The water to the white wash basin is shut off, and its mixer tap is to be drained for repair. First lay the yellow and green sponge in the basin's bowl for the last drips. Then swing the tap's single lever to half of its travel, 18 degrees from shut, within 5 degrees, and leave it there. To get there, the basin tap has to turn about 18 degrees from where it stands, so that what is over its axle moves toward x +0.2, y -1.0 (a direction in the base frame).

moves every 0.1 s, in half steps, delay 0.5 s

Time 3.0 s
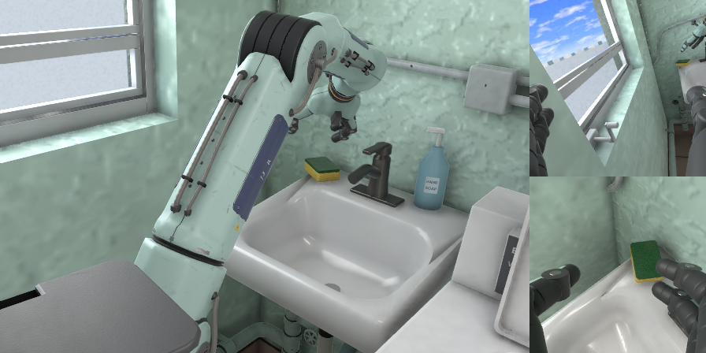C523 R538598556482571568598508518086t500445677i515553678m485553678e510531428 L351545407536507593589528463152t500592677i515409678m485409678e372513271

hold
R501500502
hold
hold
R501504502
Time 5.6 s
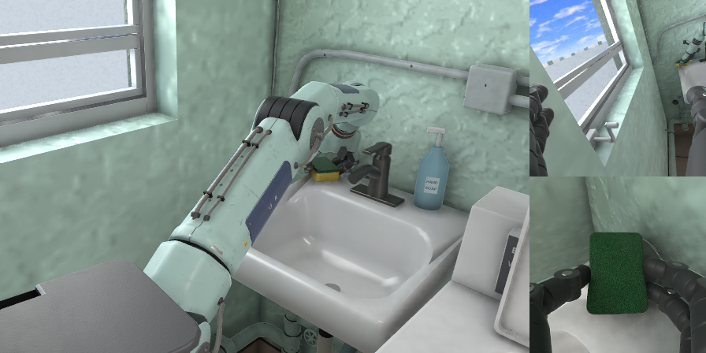C523 R547629577488578561597496523058t500459677i515539678m485540678e515566456 L351545407536507593589528463152t500592677i515409678m485409678e372513271

Rt500509498i500493499
Rm500492499
R499498498t500506499m500494499
R494490494t500504500i500498500m500495500
R488480489t500502500m500496500
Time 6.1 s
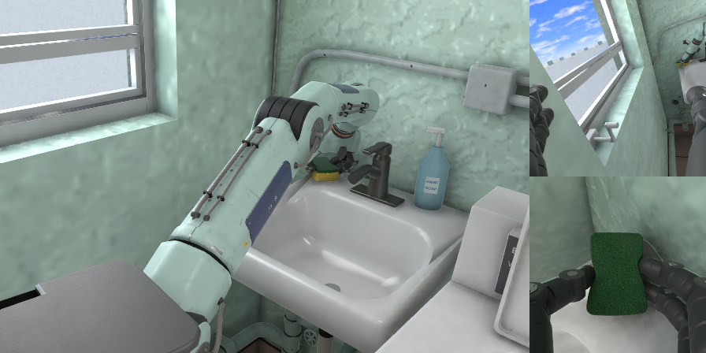C523 R547629577488578561597496523045t500466676i515533677m485535678e515566456 L351545407536507593589528463152t500592677i515409678m485409678e372513271

R482466480t500502500i500499500m500497500
R479460475t500502500i500499500
R481466479m500497499
R486478486t500502499i500499500
R494490494m500498500
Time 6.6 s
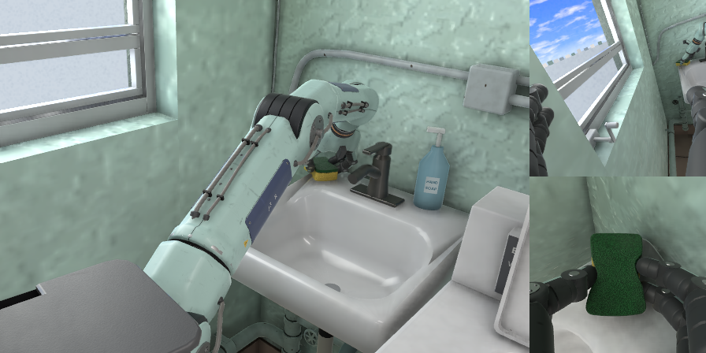C523 R546628577488578561597496523042t500467676i515531677m485533678e514565456 L351545407536507593589528463152t500592677i515409678m485409678e372513271

R499496498i500499500
hold
Ri500499500
R501500497m500496499
R497500488498504501500
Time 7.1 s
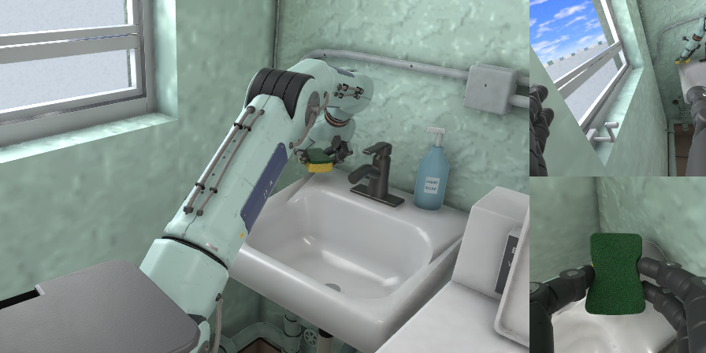C523 R542620572489578561597496523046t500464677i515532678m485534678e511554450 L351545407536507593589528463152t500592677i515409678m485409678e372513271

R490502473498510501500
R481502457498516501500
R474504443497520499500t500505499e479430449
R472504432497524499500m500496499e474426443
R469506427496526501500
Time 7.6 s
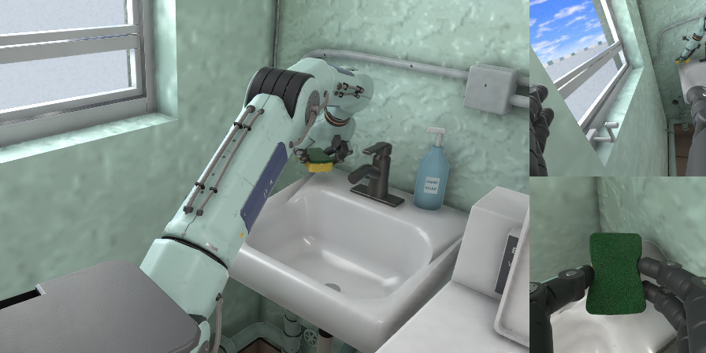C523 R542620571489578561597497523047t500464677i515532678m485535679e511553450 L351545407536507593589528463152t500592677i515409678m485409678e372513271

R469508424496526501500
R472508428496526501500
R475508433497526502500
R478512438497526502500
R485518445496526501500t500504499
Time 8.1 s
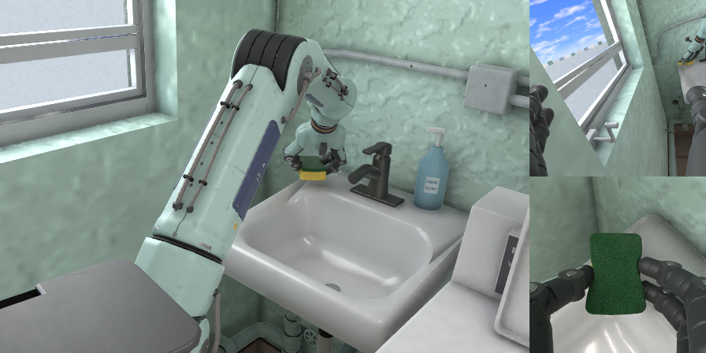C523 R537621558499579561600497506047t500464677i515532678m485534678e507538439 L351545407536507593589528463152t500592677i515409678m485409678e372513271

R491522451493526500500e477484484
R500530457494528502500
R511542459494534502500
R517552465496538501500
R523554466496540501500
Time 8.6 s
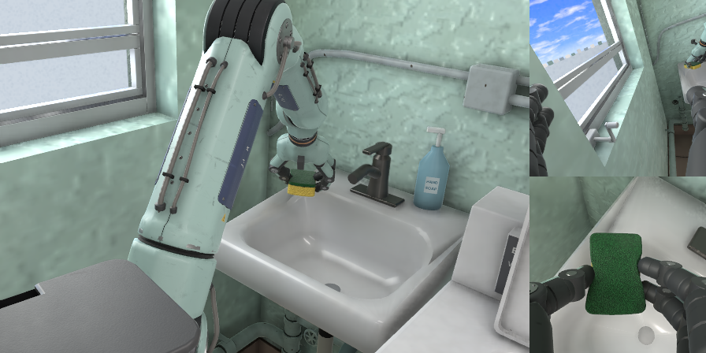C523 R530624540512580558598499482047t500464677i515532678m485534678e498525427 L351545407536507593589528463152t500592677i515409678m485409678e372513271

R527554468496540501500
R527554468496538501500
R527556468496538501500
R527556468496538501500
R527556468496538501500
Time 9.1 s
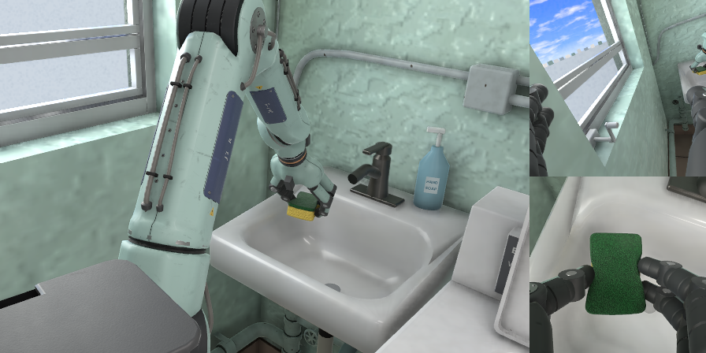C523 R532635528527583549589498454047t500464677i515532678m485534678e489523427 L351545407536507593589528463152t500592677i515409678m485409678e372513271

R527556468496538501500
R525554472496534501500
R522554478496528501500
R518554488498520501500
R514552496498512501500
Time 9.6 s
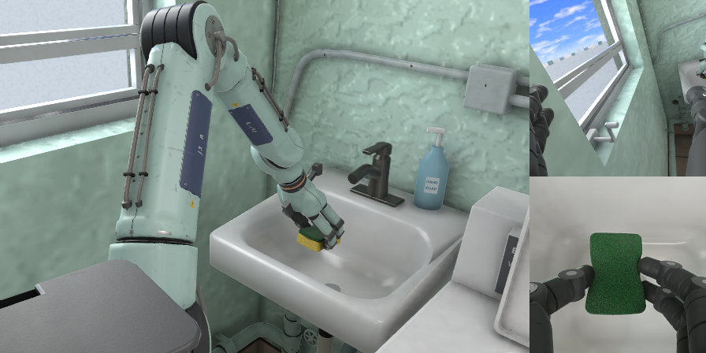C523 R540649519540585534568497427047t500464677i515532678m485534678e476530439 L351545407536507593589528463152t500592677i515409678m485409678e372513271

R511546502498506501500
R508540504500502500500
R506532506
R502522503
R501510502t500502500i500500499m500498500
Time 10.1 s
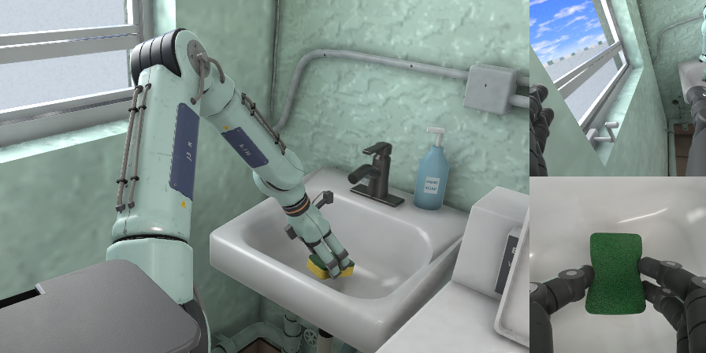C523 R546664514546586521547496412047t500464677i515532678m485534678e469542451 L351545407536507593589528463152t500592677i515409678m485409678e372513271

Rt500496500i500507500m500505500
R500500500t500488500i500514500m500512500
Rt500487500i500515500m500513500
Rt500488499i500512499m500512499
Rt500494500i500506500m500506500
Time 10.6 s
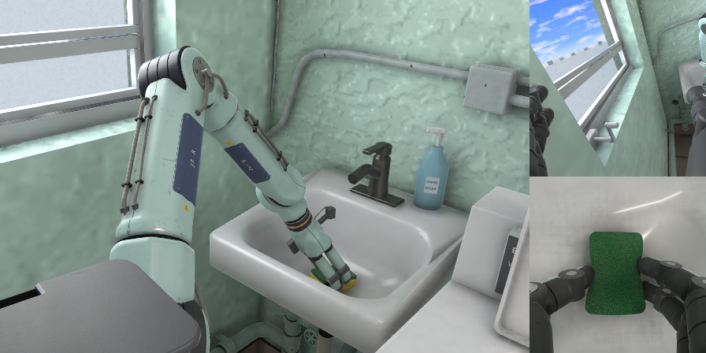C523 R548673514547586519545495411047t500464677i515533678m485534678e470550457 L351545407536507593589528463152t500592677i515409678m485409678e372513271

Rt500498500i500502500
hold
Rt500501500
hold
hold
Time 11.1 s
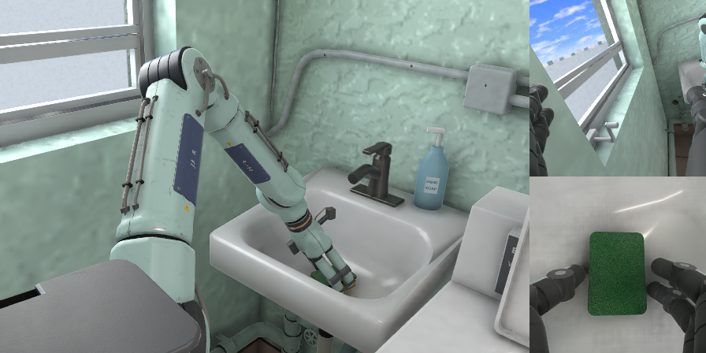C523 R548673514547586520546495411076t500449677i515549678m485549678e470550457 L351545407536507593589528463152t500592677i515409678m485409678e372513271

R497490499
R495478496e500482486
R491460489e496468476
R490442485500498500500t500502500i500498500m500498500e490458466
R491422489503494498500t500505500i500495500m500495500e488446453
R492410491504492495500t500508500i500491500m500492500e491440443
R497400495506488494500t500511500i500489500m500489500e496436436
R501396497506484494500t500512500i500488500m500488500e500438431
R503394501507482493500t500501500i500499500m500499500e505440427
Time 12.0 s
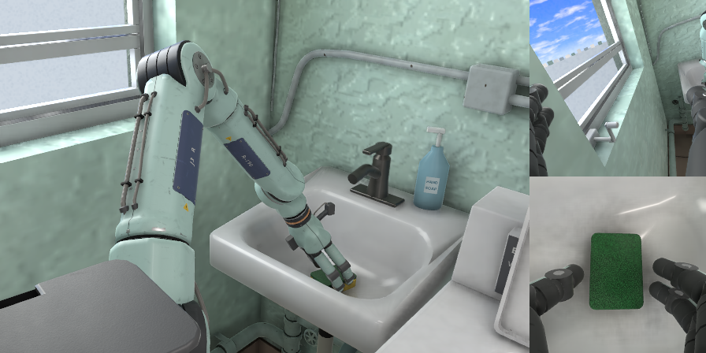C523 R547668513547586520546495411078t500449677i515550678m485550678e470546454 L351545407536507593589528463152t500592677i515409678m485409678e372513271

R504394502507482493500t500504499i500496499m500496499
R503400505507482493500t500502500i500498500
R505408504507484493500t500505500i500495500m500494500
R507408507507484493500t500504500i500496500
R513404513507486493500i500498500m500498500
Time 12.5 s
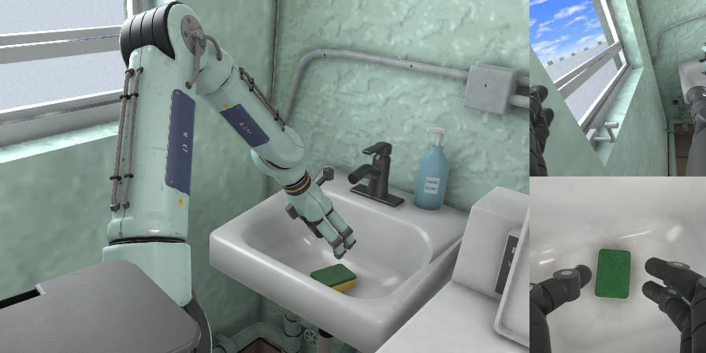C523 R545644512547583528554498416056t500460677i515539678m485539679e469530439 L351545407536507593589528463152t500592677i515409678m485409678e372513271

R519406521506486494500t500507499i500495499m500495499
R526410528504488495500t500501500i500499500m500499500
R533422536505492497500t500504499i500497499m500496499
R539436541503494498500t500497501i500501501m500501501e551504497
R537450542m500501500e549510509
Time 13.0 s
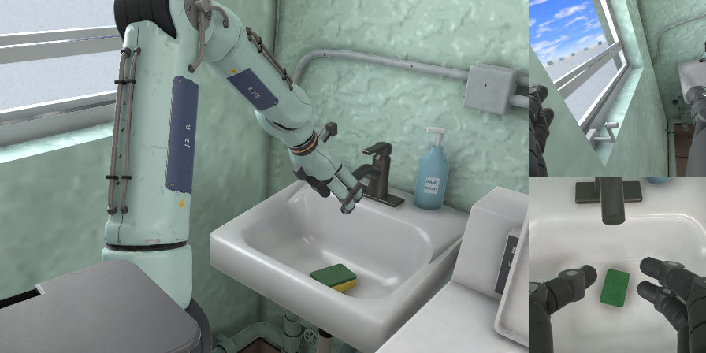C523 R546618513546578541567500425046t500465677i515534678m485534678e473518420 L351545407536507593589528463152t500592677i515409678m485409678e372513271

R535466535e527512518
R527478530502500499500t500499500e504512528
R522484526e497512531
R518488524
R514492517
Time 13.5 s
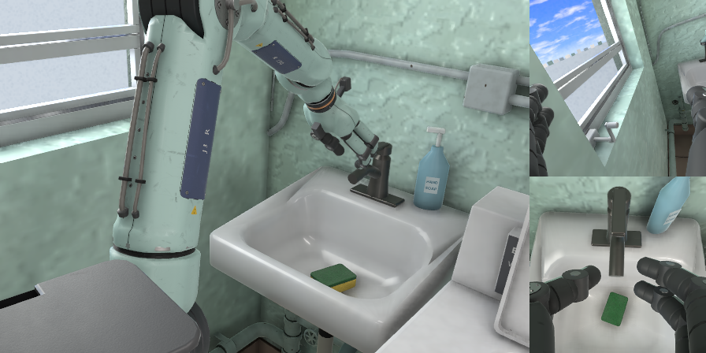C523 R553596521545575549573500432039t500469676i515531677m485531678e483515413 L351545407536507593589528463152t500592677i515409678m485409678e372513271

hold
hold
hold
R502506503
R506514506
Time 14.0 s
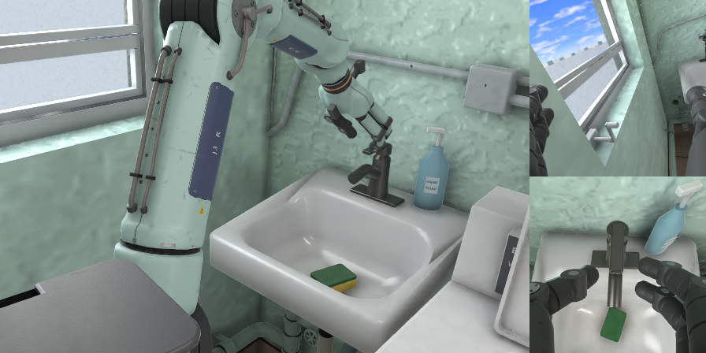C523 R561590529545575549574500432043t500466677i515532678m485532678e486518419 L351545407536507593589528463152t500592677i515409678m485409678e372513271

R509524511500498500500
R514530514
R518534520
R518536520500498500500t500502500i500498500m500499500
R515530516t500505500i500494500m500495500
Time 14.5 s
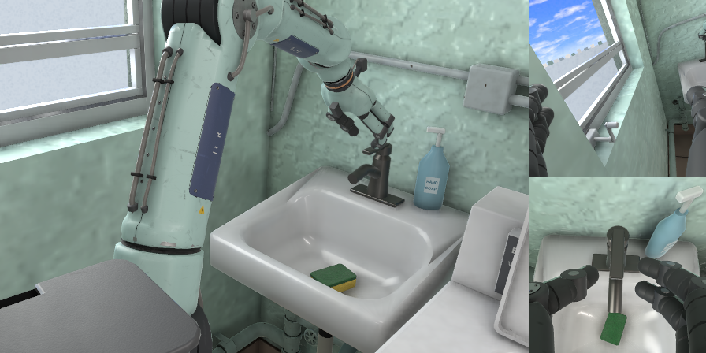C523 R562590530545575549574500432043t500466677i515532678m485532678e487519421 L351545407536507593589528463152t500592677i515409678m485409678e372513271

R512522511
R507514507t500505500i500494500
R503508505t500505500i500494500m500495500
R502502503t500505500i500494500
Rt500505500i500494500m500496500
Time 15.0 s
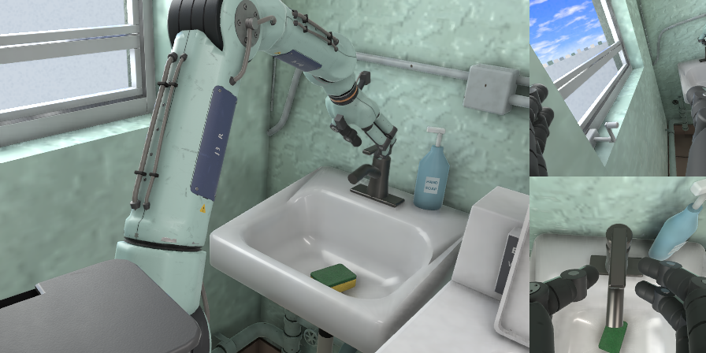C523 R565598534544575550575500433043t500467677i515532678m485532678e488523428 L351545407536507593589528463152t500592677i515409678m485409678e372513271

Rt500505500i500494500m500496500
Rt500505500i500494500m500496500
Rt500505500i500499499m500496500
Rt500499500m500496500
Rt500499499m500496500
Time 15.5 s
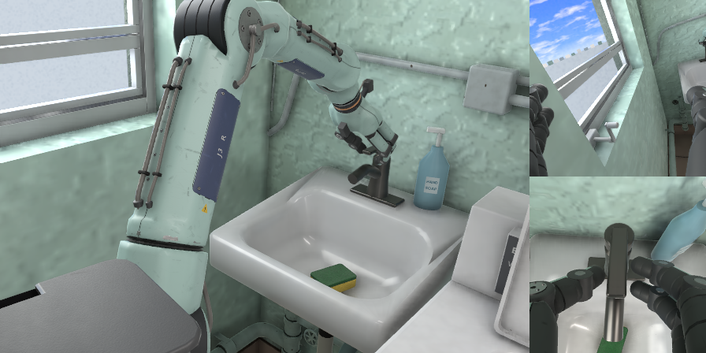C523 R567602536544575550575500434027t500474677i515523678m485525678e489525431 L351545407536507593589528463152t500592677i515409678m485409678e372513271

Rm500496500
Rm500496500
Rm500496500
Ri500500501m500496500
R500498500498500501500m500495500
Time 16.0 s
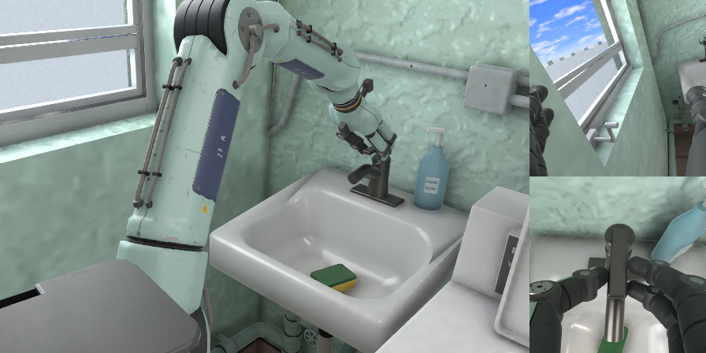C523 R567602536544575550575500434019t500479677i515521679m485520678e489525431 L351545407536507593589528463152t500592677i515409678m485409678e372513271

R500496500497500502500m500495500
R501492502493500504500i500498499m500499500
R502490503493500507500t500510497i500491497m500493497
R503486505491500508500t500519492i500484494m500486493
R503486505488500510500t500528487i500478491m500478489
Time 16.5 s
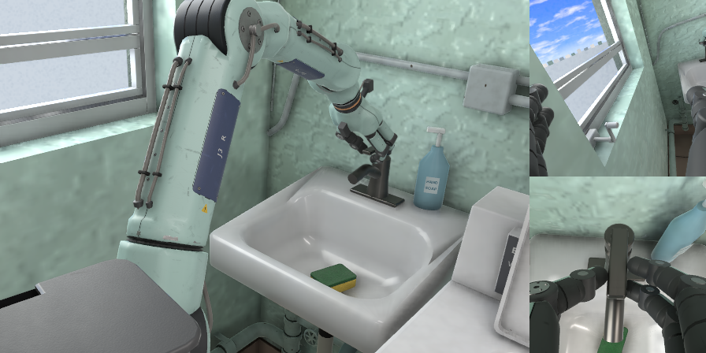C523 R567602536544575550575500434018t500477676i515520678m485515678e489525431 L351545407536507593589528463152t500592677i515409678m485409678e372513271

R505486504488500510500i500478490
R504486502488500510500t500526488i500477490
R504488502489500509500m500482491
R504490502489500509500
R501492502492500506500
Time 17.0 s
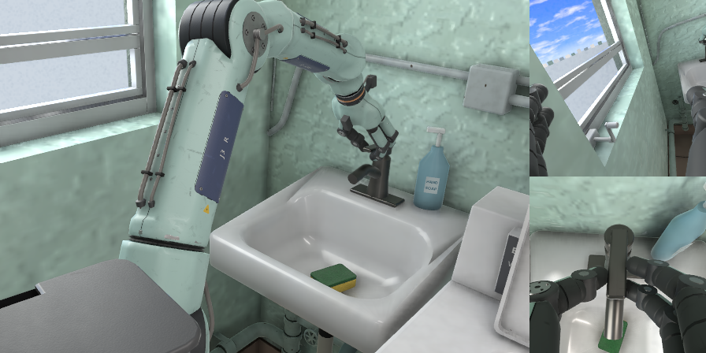C523 R568600537541579545575500434013t500479676i515519678m485512678e490527433 L351545407536507593589528463152t500592677i515409678m485409678e372513271

R500494500495498503500
hold
R499496498498500501500
hold
hold
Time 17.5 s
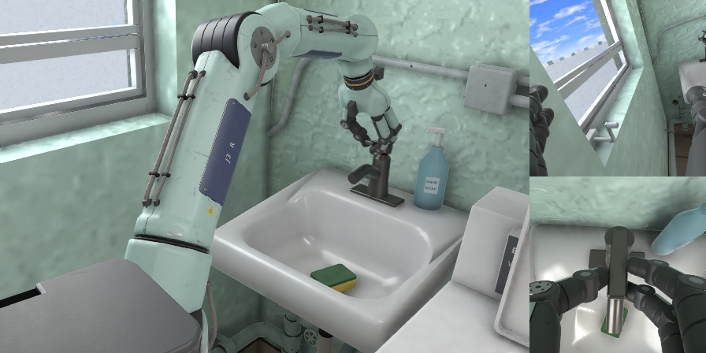C523 R568597538533587537574500433011t500481675i515518678m485509677e494534440 L351545407536507593589528463152t500592677i515409678m485409678e372513271

R499498498
Rt500515494i500486495m500490496
Rt500501500i500499500m500499500
Rt500499500i500501500m500501500
hold
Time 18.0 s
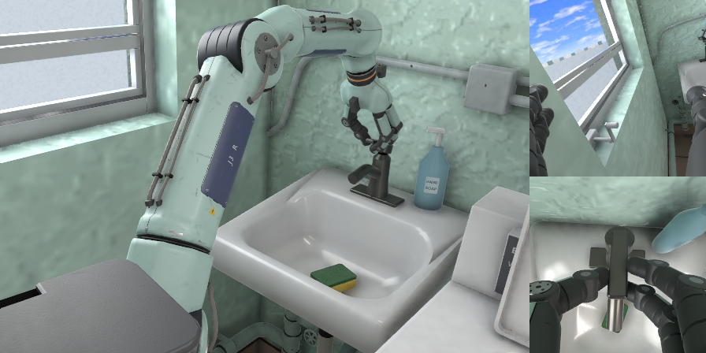C523 R569597538531588535574501433010t500481675i515519678m485509677e495536441 L351545407536507593589528463152t500592677i515409678m485409678e372513271

Rt500500499i500500499m500500499
Rt500500499i500501499m500501499
Rt500496500i500504500m500504500
Rt500490501i500509500m500514500
Rt500489501i500508500m500520500
Rt500493501i500505500m500516500
Rt500499501m500507501
hold
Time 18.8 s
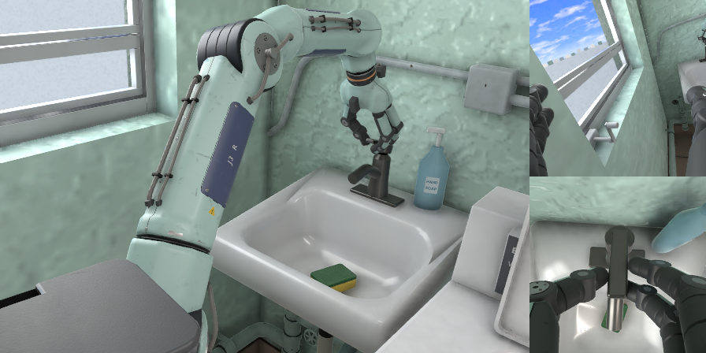C523 R569597538531588535575500433016t500478675i515521678m485512677e495536442 L351545407536507593589528463152t500592677i515409678m485409678e372513271

Rt500502500
Rm500499500
R499498498t500497500i500504500m500503500
R497492495t500493500i500507500m500507500
R493484490t500490500i500510500m500510500
R486476483t500488500i500511500m500511500
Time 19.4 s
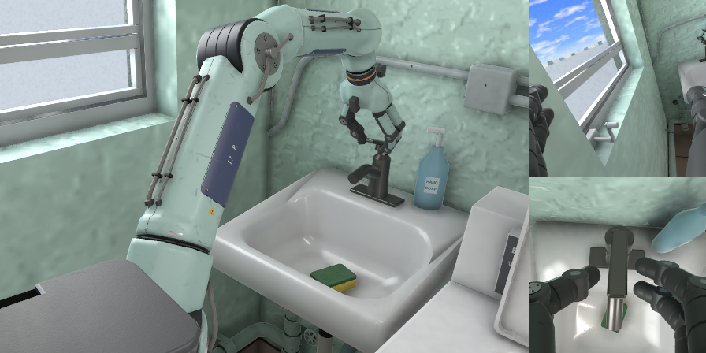C523 R569597538531588535575500433038t500469677i515529678m485530678e495536442 L351545407536507593589528463152t500592677i515409678m485409678e372513271

R477470472502500499500i500509500m500509500
R466464463504500495500e489448433
R459464453506500494500e504440411
R458470451506500494500m500501500e519444401
R456476452506500494500e532454400
R456478452506500494500
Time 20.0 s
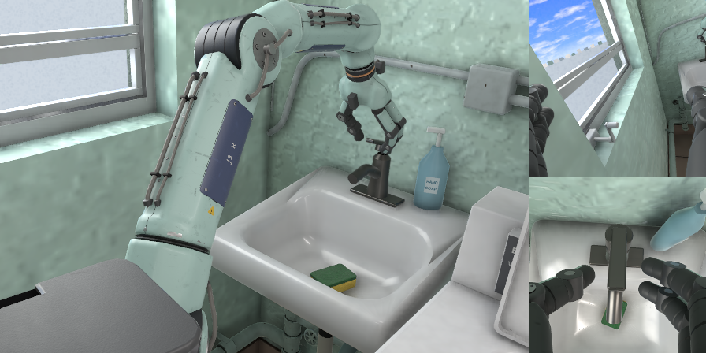C523 R567594536531588535575500433055t500460677i515538678m485538678e494533439 L351545407536507593589528463152t500592677i515409678m485409678e372513271

R456476452507500493500
R465480461506500494500
R477486472503500498500
R488494486502500499500
hold
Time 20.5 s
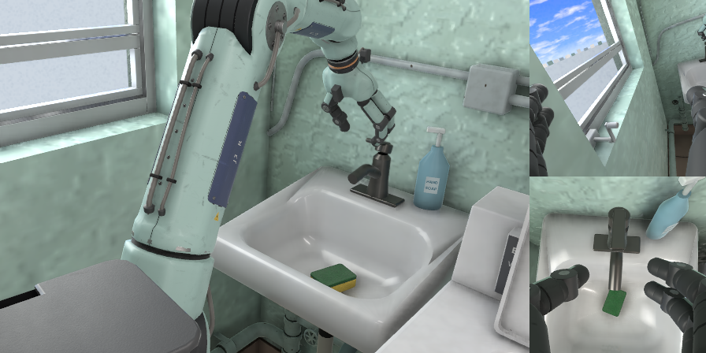C523 R557586524535585540575500434065t500455677i515543678m485543678e497519416 L351545407536507593589528463152t500592677i515409678m485409678e372513271

hold
hold
hold
hold
hold
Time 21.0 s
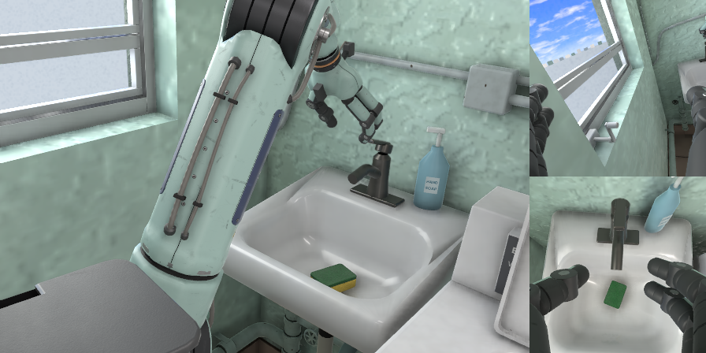C523 R549581516539581544575500434066t500455677i515543678m485543678e506516398 L351545407536507593589528463152t500592677i515409678m485409678e372513271

hold
hold
hold
hold
hold
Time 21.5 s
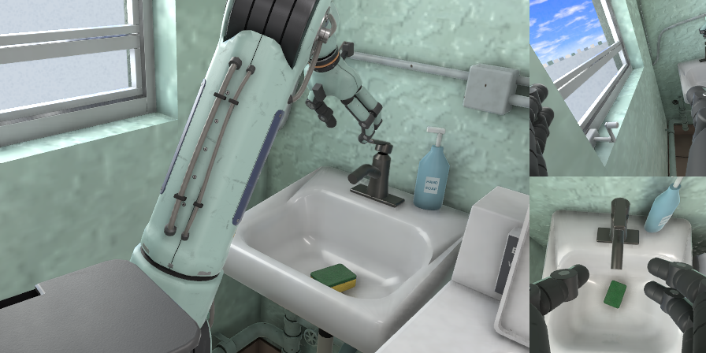C523 R549581516539581544575500434066t500455677i515543678m485543678e506516398 L351545407536507593589528463152t500592677i515409678m485409678e372513271

hold
hold
hold
hold
hold
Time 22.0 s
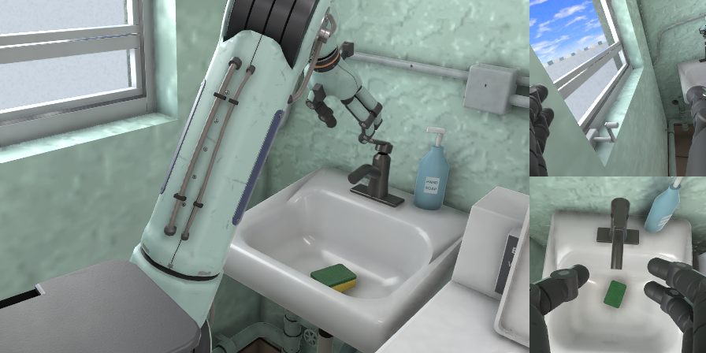C523 R549581516539581544575500434066t500455677i515543678m485543678e506516398 L351545407536507593589528463152t500592677i515409678m485409678e372513271

done
